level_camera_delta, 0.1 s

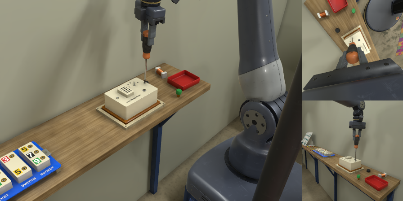R 7 467 1030, -4 100 -1, 56 1 -83, 31. Base. Camera 720, 2 57 82, 100 -4 0

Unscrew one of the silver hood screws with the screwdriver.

R500503501501440500491 B500500500
